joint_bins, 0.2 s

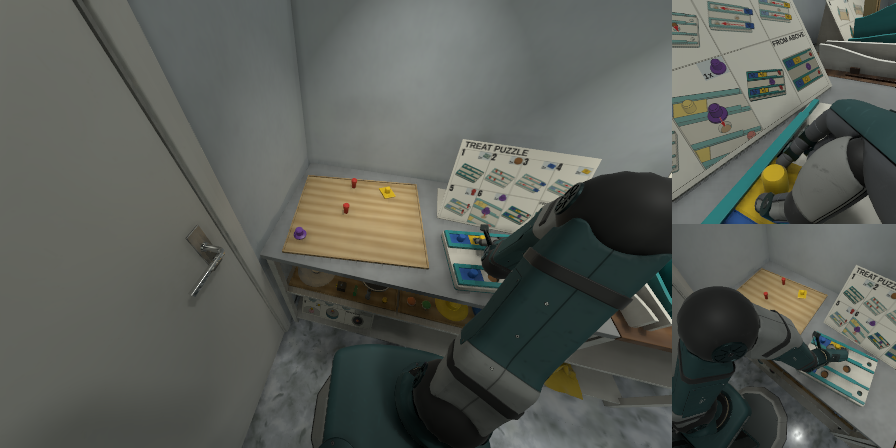R joints 32 27 131 -35 61, 544 -259 50, 71 18 -68, 24 -97 0, 16, tips 15 25 124, 15 70 126, 6 44 70. Torso joints 530. Base. Camera 17 183 678, 64 9 -76, 14 -99 0

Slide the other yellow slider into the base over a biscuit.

128 128 128 128 128 48 128 127 128 128 128 128 128 128 129 128 128 128 128
